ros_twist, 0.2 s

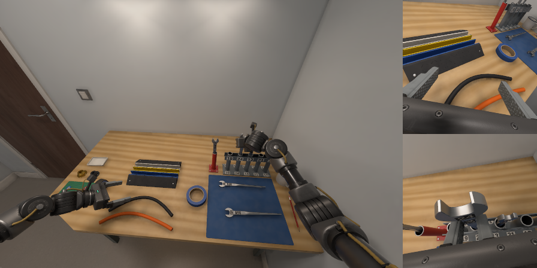R 754 -131 230, 69 10 -72, 15 -99 1, 21. L 444 434 135, 62 -58 -53, -64 -76 9, 110. Base. Camera 136 12 788, 76 11 -64, 14 -99 0

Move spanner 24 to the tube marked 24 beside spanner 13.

right_twist: {linear: {x: 0.000, y: 0.000, z: -0.003}, angular: {x: 0.00, y: 0.00, z: 0.00}}
right_gripper: {position: 0.000}
left_twist: {linear: {x: 0.000, y: 0.000, z: 0.000}, angular: {x: 0.00, y: 0.00, z: 0.00}}
left_gripper: {position: 0.110}
cmd_vel: {linear: {x: 0.000, y: 0.000}, angular: {z: 0.00}}
